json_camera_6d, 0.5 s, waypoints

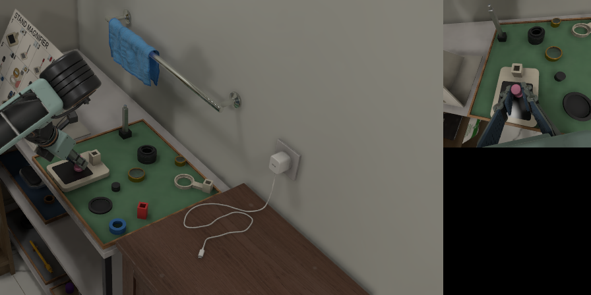R -413 39 1739, 22 37 90, 85 39 -36, 22. Base. Camera 1933, 9 -79 -61
{"arm": {"position": [-0.413, 0.039, 1.739], "rotation": [0.484, -0.843, 0.234, 0.848, 0.386, -0.363], "gripper": 0.022}, "base": [0.000, 0.000, 0.000]}

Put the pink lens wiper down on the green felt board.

{"arm": {"position": [-0.469, -0.015, 1.775], "rotation": [0.401, -0.876, 0.268, 0.903, 0.328, -0.278], "gripper": 0.012}, "base": [0.000, 0.000, 0.000]}
